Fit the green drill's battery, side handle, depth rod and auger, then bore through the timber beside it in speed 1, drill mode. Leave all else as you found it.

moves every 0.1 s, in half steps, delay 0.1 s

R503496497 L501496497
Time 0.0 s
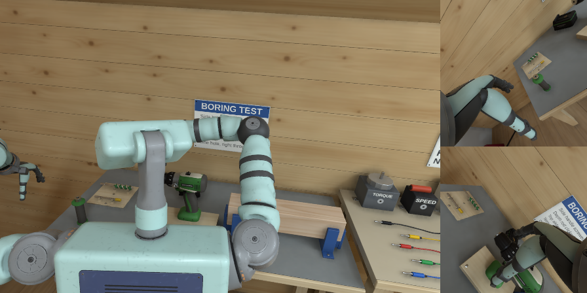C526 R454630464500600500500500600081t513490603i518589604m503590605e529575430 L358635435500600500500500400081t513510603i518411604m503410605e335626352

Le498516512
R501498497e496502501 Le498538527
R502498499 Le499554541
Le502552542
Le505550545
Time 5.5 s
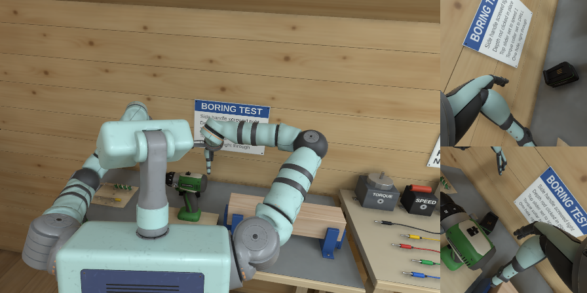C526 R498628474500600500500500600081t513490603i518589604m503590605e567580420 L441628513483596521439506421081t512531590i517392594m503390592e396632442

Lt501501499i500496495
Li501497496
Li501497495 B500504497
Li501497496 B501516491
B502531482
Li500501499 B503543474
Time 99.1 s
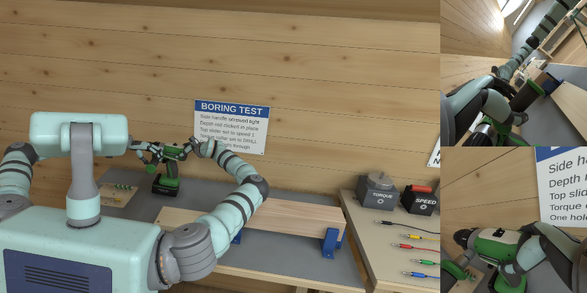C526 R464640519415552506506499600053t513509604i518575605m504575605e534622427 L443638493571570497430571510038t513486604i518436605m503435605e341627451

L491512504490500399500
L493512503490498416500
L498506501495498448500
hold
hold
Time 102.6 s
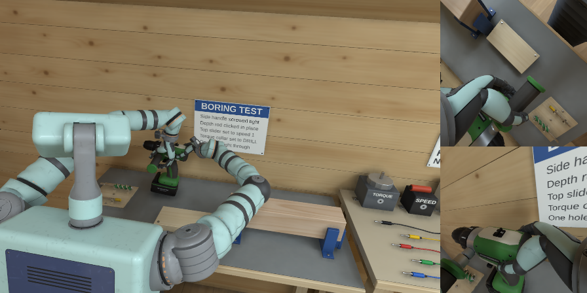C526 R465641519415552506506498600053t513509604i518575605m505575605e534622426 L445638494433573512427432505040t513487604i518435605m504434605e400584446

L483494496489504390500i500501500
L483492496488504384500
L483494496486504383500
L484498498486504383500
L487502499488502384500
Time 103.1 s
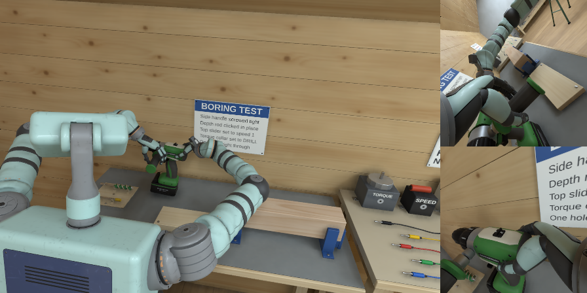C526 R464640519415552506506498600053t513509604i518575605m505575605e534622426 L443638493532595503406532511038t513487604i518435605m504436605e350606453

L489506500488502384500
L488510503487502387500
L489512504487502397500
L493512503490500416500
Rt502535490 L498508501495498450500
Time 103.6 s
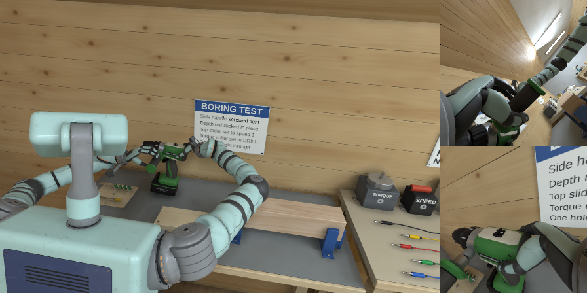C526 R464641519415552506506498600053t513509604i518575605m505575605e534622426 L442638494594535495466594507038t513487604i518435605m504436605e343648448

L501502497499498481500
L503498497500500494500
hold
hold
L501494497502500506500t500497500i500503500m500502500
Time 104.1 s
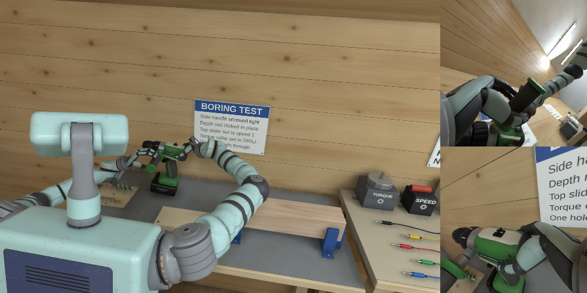C526 R464641519415552506506498600053t513509604i518575605m505575605e534622427 L442638494598520495481598506038t513487604i518435605m504436605e348660445

L501492497504500511500t500495500i500505500m500504500
L503494497503500512500i500505500
L503496497501500508500t500496500i500505500m500504500
R503502492 Lt500496500i500503500m500504500
R503500492 L503496497501500504500t500501500i500499500m500504500
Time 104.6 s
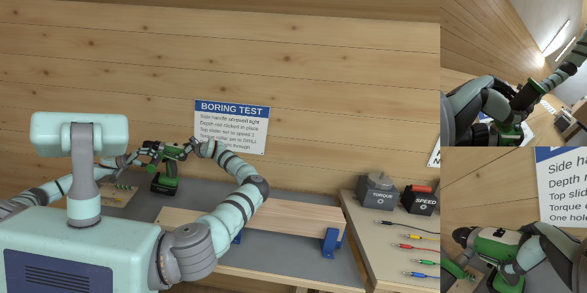C526 R464641519415552506506498600053t513509604i518575605m505575605e534622426 L442638494596527496473596508029t513482605i518441606m504440605e346656446

R504498494 Lt500494499i500505499m500501500
R504494494 L501496497500500500500t501480494i500514496m500505498
R501494493497498497500 L500498496498500494500t503468488i499521493m500509496
R503492492498498494500 L500498496496500491500t503467486i499522492m500510496
R503492492498498494500 L500500496496500489500t503467486i499523491m500511496
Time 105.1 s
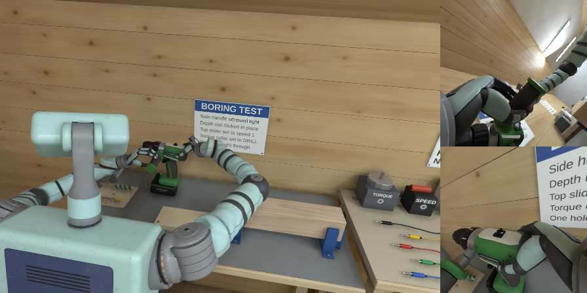C526 R464641519416554506506499600053t513509604i517575605m503574605e534621427 L442639494597525496476597506025t514481604i517443605m504443604e347658446

R501490493498498494500 L499496496496500489500i500521492m500509497
R501490491500498494500 L498498494496500489500
L498500494496500489500
R501492493500500496500 L499500496496500491500
L500502496498500494500
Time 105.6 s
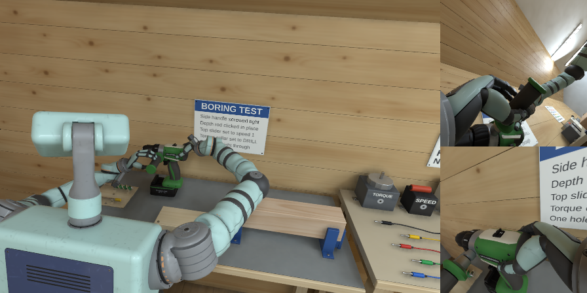C526 R464641519418557505506500600053t513509604i517575605m503574605e534619427 L442639494599515495485599502025t514480604i519443605m503443605e349662444

R502496495
R504498494 L501502497
R504500494
L501500497500500500500
R503502497
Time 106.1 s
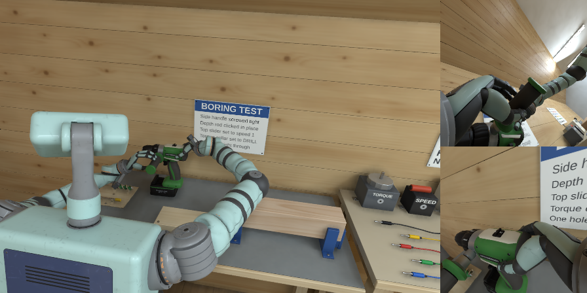C526 R464641518419558505506500600053t513509604i517575605m504574605e533618427 L442640494599513495487599501025t513479604i519442605m503442605e350663443

hold
hold
R503494497 L502492499
R501488497 L500486500
R496488501499500498500t500535490 L495486504501502497500
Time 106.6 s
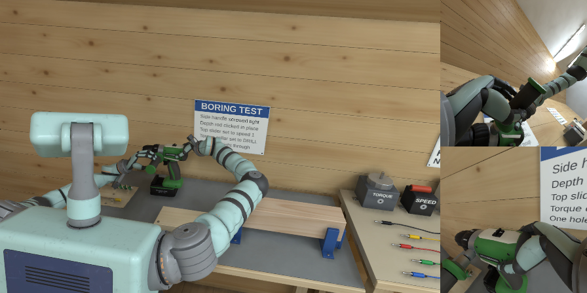C526 R464641519419558505506500600053t514509604i517575605m503574605e533618427 L442640494599514494486599501025t513480604i519442605m503442605e350663444

R492488501 L490488506501502497500
R489490500501502497500 L486492503
R485490500 L484494502
R484494498 L484496502500502500500
R484496498 L483496500
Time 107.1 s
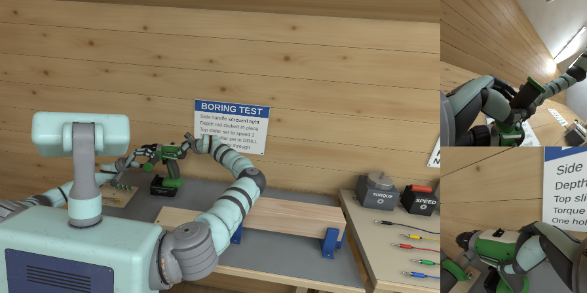C526 R461640520420559506508501600053t514508604i516574605m503573605e530616429 L439639496599512493488599501025t514480604i519442605m503442605e349662444

R488498498t499536490i501473497 L487496499
R490500497 L493496499
hold
L497496499
hold
hold
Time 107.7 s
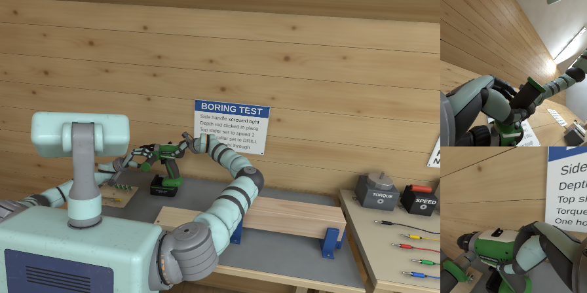C526 R460639521420559506508501600053t514508604i518574606m503573605e529616429 L437639496599512493488599501025t514480604i519442605m503442605e348661444

R497498497t497536490m501486498 L499492498
R497496497 L499490498
R498494494 L499488498
R498492494 L499486496
R497490493 L498484494
R499488492 L500484494
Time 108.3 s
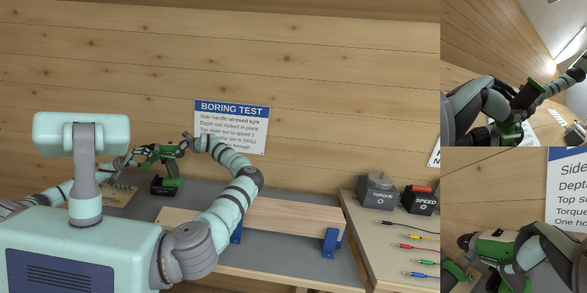C526 R460639521420559506508501600053t514508604i517574606m503574605e529616429 L437638497599513493487599501025t514481604i519444605m503444604e348661444

hold
Lt500465486m501508497
Rt496536490m502485497
hold
hold
R499488492 L498492494
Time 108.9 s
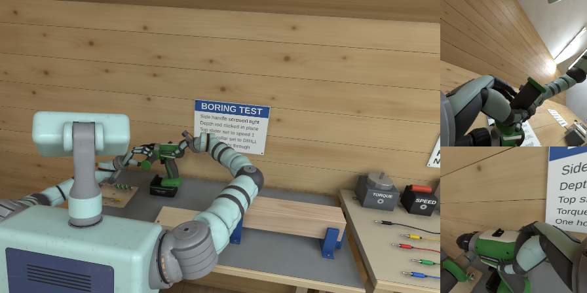C526 R459639521420559505508502600053t513508604i517574606m503574605e529615429 L437637497599513493487599501025t515482604i519444605m504444604e348661444

R501486491507500501500 L498490494504500500500
R501486491508500503500 L498488494
R501488491508498503500 L500488494505500502500
R501490491508498503500 L500492494505502502500
R501492491508500503500 L498496494505502502500
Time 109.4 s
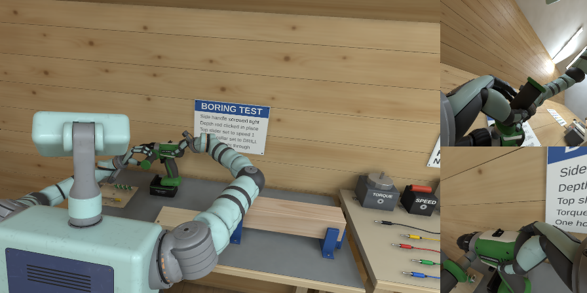C526 R459638521419558506508500600053t513508604i517574606m503574605e530616429 L437636496599514493486599503025t515482604i519444605m504444604e348660444

R501494491510500503500 L498496494505500502500
R500494489510500503500 L498494494505500502500
R500492489510500503500 L497494493505502502500
R498494490t495536490 L497494493505502502500
R499494492508500503500 L498494494506502504500t499465485m500507497
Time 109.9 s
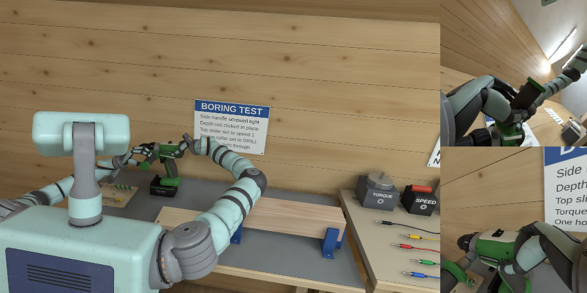C526 R459639520417555510510497599053t513508604i516574606m502574605e532617428 L437637496598517492483598507025t515482604i519444605m504444604e347658445

R501494491508500503500 L498496494
L498492494503500501500
R501492491506498500500
Re497504503
hold
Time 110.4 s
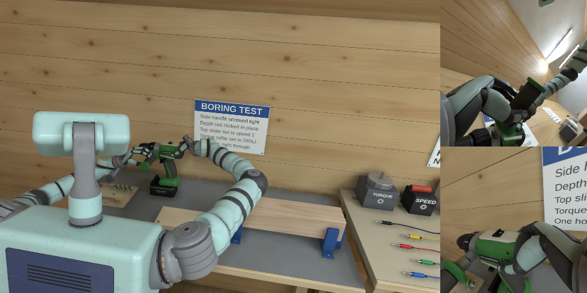C526 R459639520416554511510496599053t513508604i516574606m502574605e532617428 L437638496598519492482598509025t515482604i519444605m504444604e347658445

hold
hold
R498492490506500500500 L496492495
R496492491509500501500 L493494494504502500500t498465485
R494492491 L493494494
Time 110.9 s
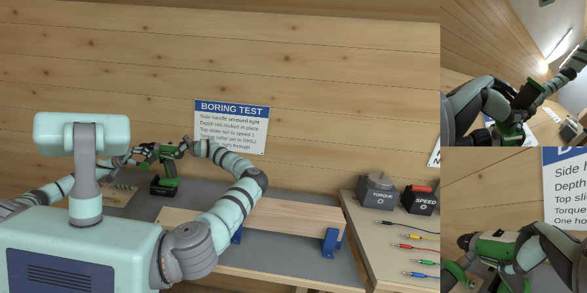C526 R459639520416553512511495599053t513508604i516574606m502573605e532616428 L436638496598519492482598509025t515482604i519444605m504444604e347657446

R494492491506500500500 L494494496504502500500
R494492491506500500500 L492494497
R494494491 L493494494
R494494491t494536490m503485497 L493494494
R494492491 L494492496
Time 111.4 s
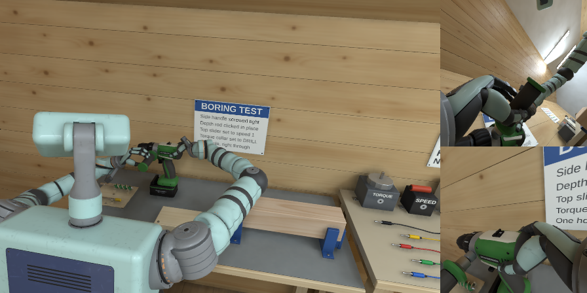C526 R458640520416553513512494599053t513508604i516574606m503573605e532616428 L435639496598520491481598511025t514482604i519444605m504444604e346657446

L496492495
hold
hold
hold
hold
R498492490 L498492494
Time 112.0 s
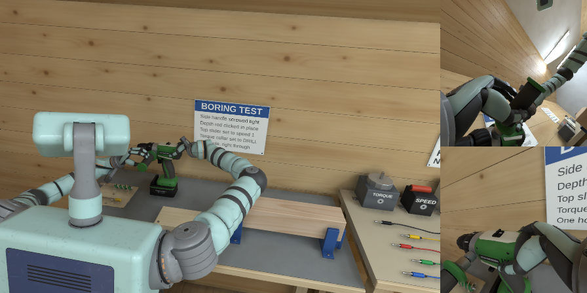C526 R457640520416553513512494599053t512508604i516574606m503574605e532615428 L434639497598520491481598511025t514482604i519444605m504444604e346657445

R496492491 L495492493
R496492491 L495492493501500497500
L498492494
R499494492 L498494494
Lt497465485
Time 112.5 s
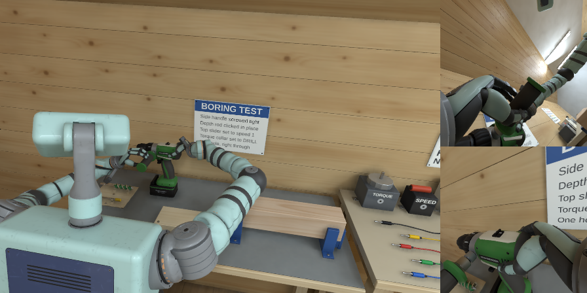C526 R456640520416553513512494599053t512508604i516574606m503574605e531616428 L433639496598519491482598510025t514482604i519444605m504444604e346658445

R501494491504498499500 L500494494
R501494491502498499500 L500494494
R499496492502498499500 L498496494
R501496491500498500500 L499498496
R501498493498498501500
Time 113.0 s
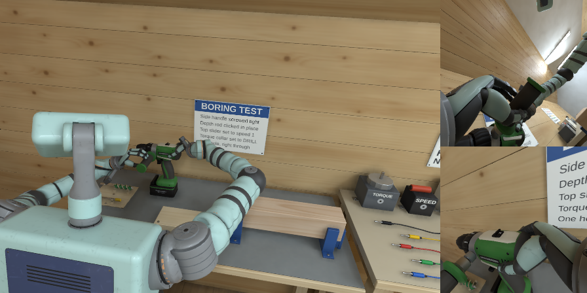C526 R456640520416553512512496599053t512508604i517574606m504574605e531616429 L433640496598519491482598510025t514481604i519444605m504444604e346658445

hold
L501496497
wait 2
Rt496519497i501486499m501492499 L501498497t498481495i499511497m500504499
R500498494t501500500i500499500m500499500 Lt500501500i500501500m500501500
Rt500499500i500501500m500501500 L503496497i500499500m500499500
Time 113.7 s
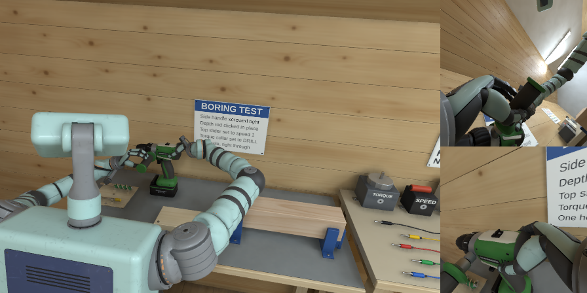C526 R456641520416553512512497599054t512507604i518574606m504574605e530616429 L433640496598518491483598510026t514481604i518443605m504443605e346658445

Rt499499500i500502500m500502500 Lt500502500i500499500m500499500
Rt499499500i500502500m500502500 Lt499501500i500498500m500498500
Rt499498500i500502500m500502500 L500496496t499502500i500498500m500497500
Rt500491500i500507500m500508500 Lt499507500i500492500m500491500
Rt501487500i500510499m500514500 Lt499505500i500492500
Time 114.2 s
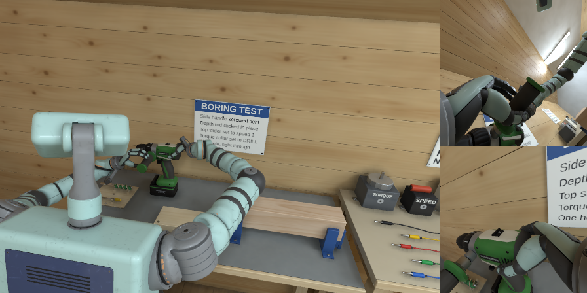C526 R456641520416553511511496599062t512504604i518579606m504578605e531617429 L434640496598519491482598511033t514485604i518439605m504440605e346658445

Rt501490500i500512497m500511500 Li499495500m500495500
Rt501496500i500509497m500503500 Li499499500
Ri500505497m500497499 Lt500499500
Rt500501500i500503498m499495499
Ri500498501m499497500
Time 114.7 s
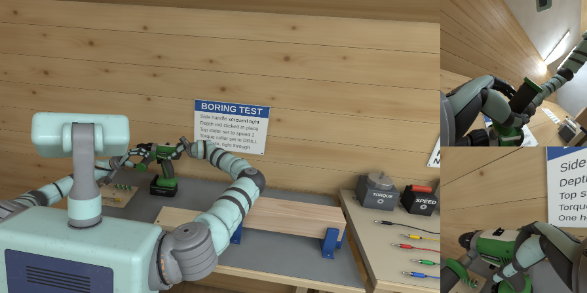C526 R456641520416553511511496599081t513493604i518592603m504588605e531617429 L433640496598519491482598511043t513489604i518433605m504433605e346658445

Ri500498501
Ri500498501
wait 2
L497496497
L474492500
R503492497 L451488502498500501500t500497500i500503500m500502500
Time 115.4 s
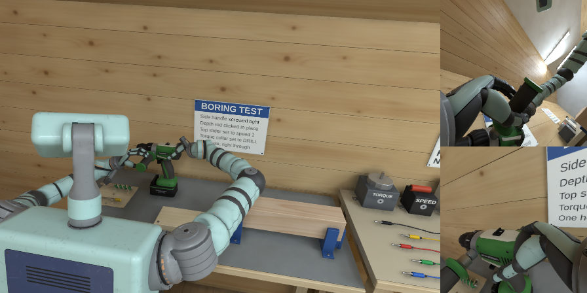C526 R456641520416553511511496599081t513494604i518589604m503585605e530617429 L431640496598519491482598511042t513488604i517433605m504433605e345658445

R519482493i500499500 L447500506488496507500t500496500m500501500
R537472490 L455520511477492511500t500486498i500509499m500504500
R549472489500502500500 L466540518464488517500t499496500i500504500m500504500
R551478488497506499500t500504500i500495501m500497500 L475554523453484523500t499495500i500507500m500507500
R546492486497510497500t500506500i500491501m500495500 L478558526448482525500t500499501m500511500
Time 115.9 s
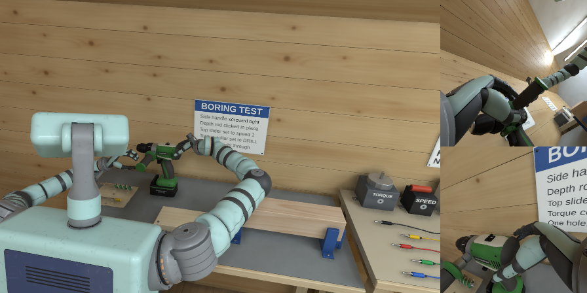C526 R465636518416553512512497599080t513494604i518588604m503585605e535616426 L420646500596527493472595487028t513479604i517440605m504437605e336656441

R540506486495516498500t500508500i500490501m500493500 L481560529448482525500t500495500i500507500m500511500
R535520486492522497500t500511500i500488500m500489500 L488558535448482525500t500491500i500505500m499510500
R533532485491526495500t500512500i500488500m500488500 L495556541448480525500t500496500i500505500m499505500
R528538484491526493500t500513500i500489500m500488500 L504554548448480527500t500496500i500505500m500504500
R522542485489526494500t500505500i500495500m500495500e500488496 L511550554448482527500t500496500i500505500m500505500
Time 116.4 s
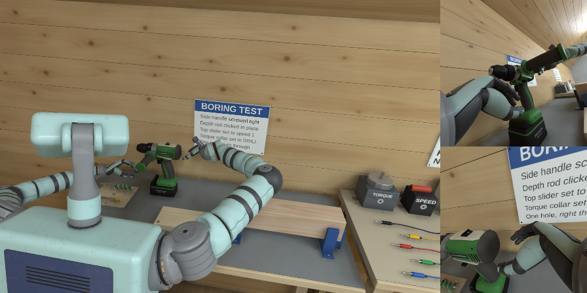C526 R476643515423558525533503594046t513511605i518569605m503569605e541608419 L417666512588547489458563434010t513473604i517449606m503451605e332648441

R517542489491526495500t500504500i500495500m500495500e497502503 L514550557448482525500i500506500m500505500
R510540492493526494500t500503500i500495500m500495500 L518548555451482524500t500495500i500506500m500505500
R500540496493524494500i500495500m500495500 L521540543463486521500t500495500i500506500m500504500
R493540499493522494500t500504500i500495500m500495500 L526530526476490516500t500495500
R487540499494520496500t500504500i500495500m500495500 L529524508488494509500t500496499i500504499m500502499
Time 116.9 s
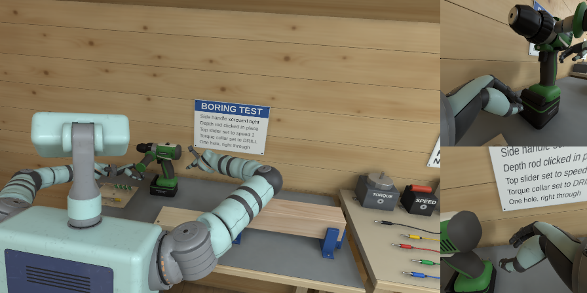C526 R478656515433564538554507584033t513516605i517561605m503562605e540611421 L421679525580557480461524411000t513466605i518457606m503458605e345639451

R483538500494520496500t500504500i500495500m500495500 L531518496t501488495i499510496m501504498
R481538501494520496500t500504500i500495500m500494500 L523512493t503477489i498517492m501508496
R479538502494518496500t500505500i500495500m500494500 L511504496500500500500t502484494i499512495m500505498
R479538502494518496500t500505500i500494500m500494500 L505500496t501494498i499506498m500502499
R479536502496516495500t500505500i500494500m500494500 Lt501500499i499502499m500499500
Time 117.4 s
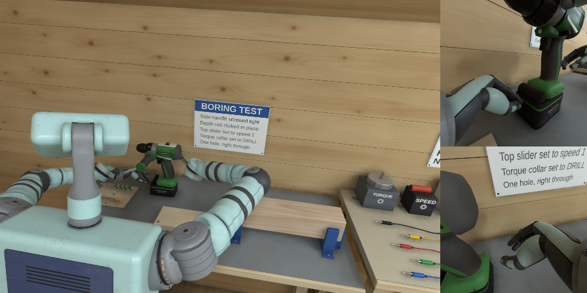C526 R474666516442569544568510573020t513521605i517554606m503554606e534615426 L426683525579557480461522410000t512462603i519459605m503460605e348641452

R477534503496514495500t500505500i500494500m500494500 Lt500501500i499500500m500499500
R477530503496512495500t500505500i500494500m500494500 Lt500497499i500502499
R477524503t500505500i500494500m500494500
R479518502500504500500t500505500i500494500m500494500 Li500502499m500501500
R487512499500502500500t500505500
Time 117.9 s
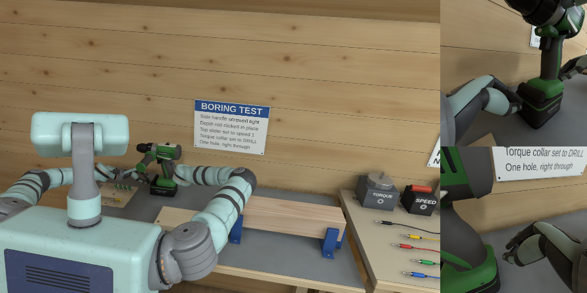C526 R467676518450572548575509565003t513529605i518545606m503544606e523620433 L426683525579557480461522410000t512464604i519458605m503459605e348641452

R493504499t500506499i500497499
R497500497t500506499
Rt500504499i500496499m500499499
Rt501513495i499490496m501495497
Rt501506498i499493498m500498499
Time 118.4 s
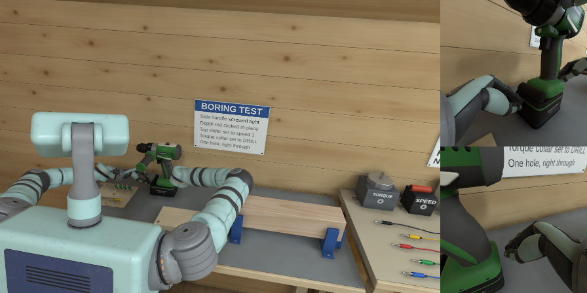C526 R466677518450572548575509565000t513535604i518542605m503541605e522620433 L426683525579557480461522410000t512464604i519458605m503459605e348641452

Rt500502499i500497499m500500499
R501496497
hold
R503496497 L499494498
Rm500499500 Lt501497499
hold
R501496497 L500496496
Rt501503499
R496498500 L505496496
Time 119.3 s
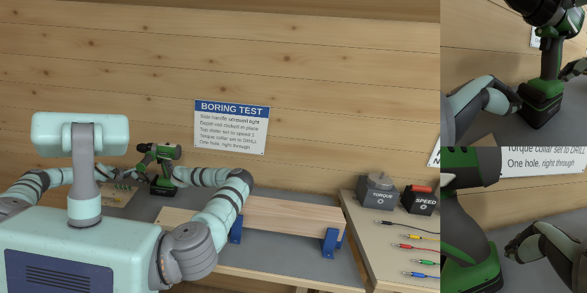C526 R467677518450572548575509565000t512534604i518542605m503540604e523620433 L426683525579557480461522410000t512464604i519458605m503459605e348641452

R484502502 L514496497498498501500
R480504504 L517496495
R482502503 L516496496
R485498500 L517496495
R485498500t503517493i498485493m501494497 L519496494
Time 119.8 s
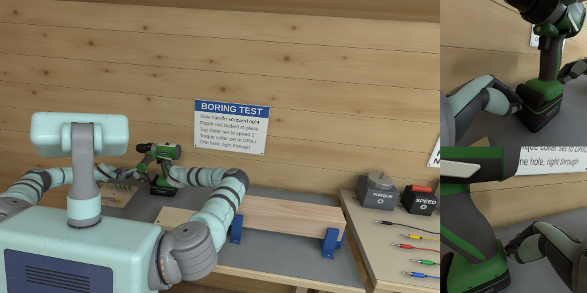C526 R463678519450572548576509565000t511538602i518543606m503542605e519621435 L429683525579557480462521410000t512465604i518461604m503459605e350641453

R483500500t506529481i496474485m501488493 L520498492t501496499
R481500501t507529481i496473484m501485492 L523498493i500497501
R478500500t506523485i497476486m501487493 L525498492t501496499i501496502
R474498500t504518489i497479489m500489494 L527498491t502495498
R471498498t503513492i498482491m501491495 L526500490
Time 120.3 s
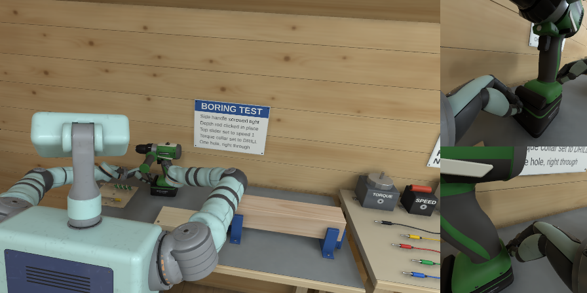C526 R462678519451572549577509564000t512543601i518543606m503541605e518621435 L430682526579558480462521410000t509469605i517467601m503459605e351641453

Rt503508496i498484493m501493497 Lt503494498i503490504
Rt502502499i498487495m500495498 Li503488505
Rt502496502i499490496m501497498 Lt503494498
Rt502495502m500497498
R487500501499492503500t502495503i501489497m501496498 L513500489499498498500i504488505
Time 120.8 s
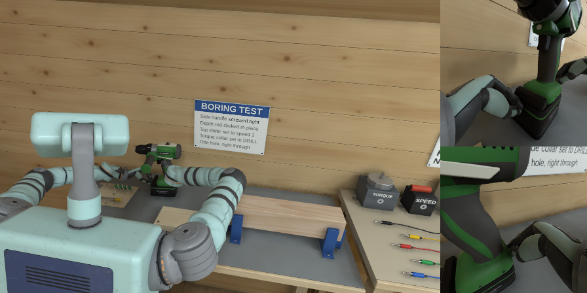C526 R461677519451572549577509564000t511545600i517547607m503542606e517621436 L431682525579558480462521410000t508469604i517469600m503461604e351640454

R503498501499488503500 L500500485499492498500t502494499
R518494502500486500500 L489498483500488500500t502495499
R529492502500486500500 L478496483500488500500
R532490500500488500500i498493497m500499499 L478494487500490500500
R523492497500492500500t501501500i498493498 L486494491500494500500i500499500
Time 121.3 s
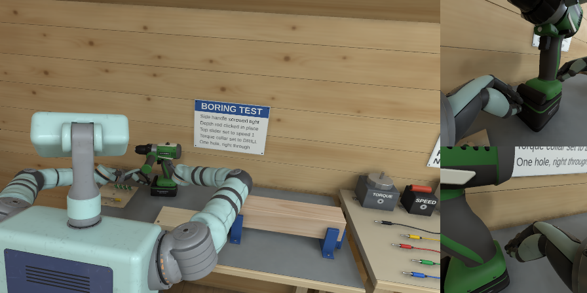C526 R466677520446572543570510571000t512540602i519543606m503540605e522621434 L427683523581558487470521407000t510467604i520458605m503459605e344640451

Rt501502499i499492497m500499499 L493496494i499501500
R504498499t502503499i499491497 L497498497500498500500
Rt502504498i499490496m501498498 Lt500497499i499502500
Rt502505498i498490496m501497498 Li499502500
Rt502503499i499492497m501498499 L501496497
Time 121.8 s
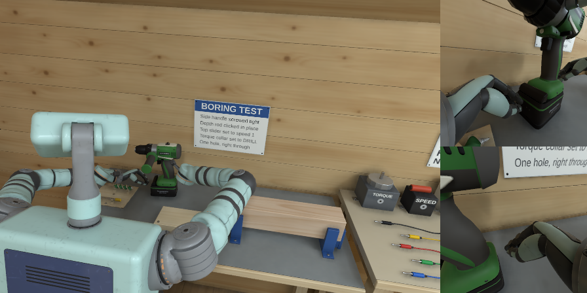C526 R468677520445572542568510573000t512540602i518542606m504540605e524621432 L425683522581557489472521406000t510467604i519459605m503459605e341640450

R512488497503498501500t501499500i499496499m500501500 L492490497502500499500
R527476498503492501500t500487501i501508501m499512501 L474476495504498499500i499501499
R532466498503488503500t500490502i500506501m499508501 L468466485509500496500t500497500i499500500m500500499
R529458497504486505500t500485502i501514502m500512501 L476460471520504492500t500501501i500496501m500496500
R525456497504484505500t500494501i500507500m500503500 L484458459531508486500t500505501i500492501m500493500
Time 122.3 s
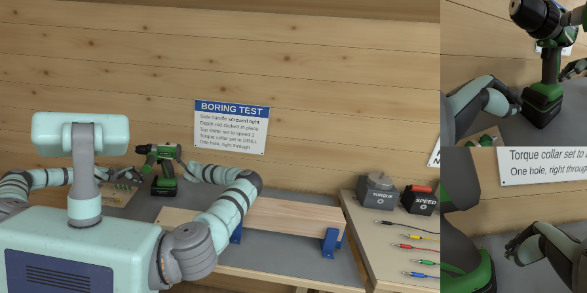C526 R473670520440570539562509578006t512530604i519547607m503550606e531618429 L420677519583556493473530408000t510467604i518459605m503457605e334640445

R523456497504482505500t500492500i500510499m500507499 L489454451540510482500t500512501i500484501m500487501
R522456496504482505500t500498500i499503498m500502499 L492454447546512480500t500505500i500494500m500495500
R519456494504482505500t500494500i500508499m500507500 L492454447546512480500t501507500i500493500m500493500e491582450
R517456495504482505500t501497500i499503499m500503500 L495452450546514480500t501502500i500499500m500498500e503576458
R516456496505482507500t501492500i500508499m500508500e510476487 L501452454546514480500t501507500i499493500m500493500
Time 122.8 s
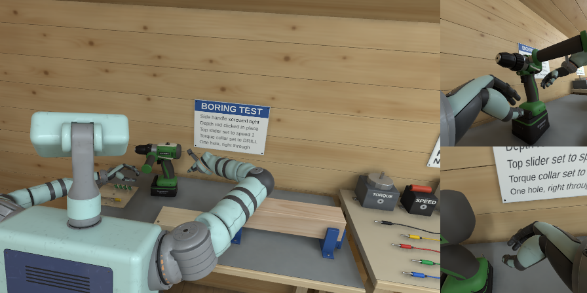C526 R479658519431566530547509588023t512522604i518557606m503557605e537613424 L418664506591542504472568432017t510476605i518447606m503446605e327658432

R514458497505482507500t501496501i500504500m500504500 L506452461546512480500t501511500i499489500m500489500
R508458499506482504500t500492501i500508500m500508500 L511448468546512480500t501513500i500486500m500486500
R504460499504482505500t500489500i500511500m500511500 L516446470546514480500t501510500
R499460498505482507500t500484500i500515500m500515500 L520446475544514480500
R494462500505482507500t500482500i500517500m500517500 L522446478544512480500t501502500
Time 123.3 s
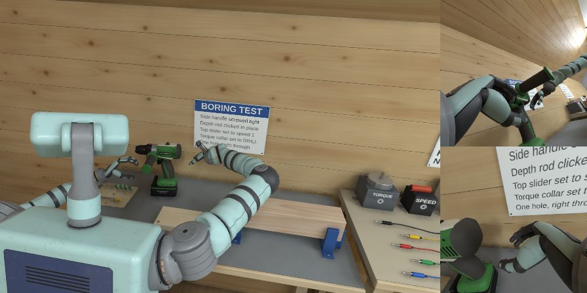C526 R480647520423561521531506595051t513508605i518571605m503571605e539611422 L421650498597522507481594470045t511490605i518432606m503432605e335669430

R489462500505482507500t500482499i500514500m500518500 L522444480544512480500
R487464499504482505500t500487498i500511499 L526454483536512483500
R486466501506482504500i500507499 L532468487525508488500
R484466502506484504500 L533482491515504494500t501499500i500501500m500501500
R482468503504484505500t500499500 L535494495
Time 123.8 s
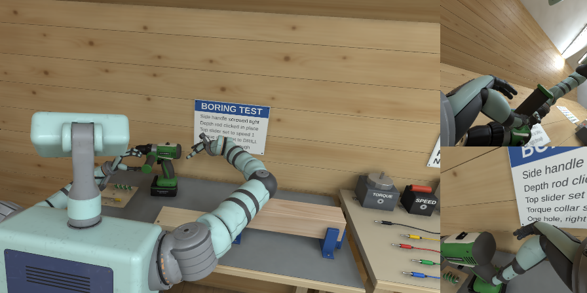C526 R477638520418556510514503599081t513490603i518589604m503589605e537616424 L429640495600508503492600501046t512490605i518432606m503431605e345671435

R482470503504486505500 L533498497t501496500i500502500
R481474501504488505500 L532500498t501484498i499510499m500505499
R481480501504488505500 L525500499t500498500i500502500m500501500
R483486500503490503500 L516498498m500501500
R482492498503494501500 Lt499506500i500496500
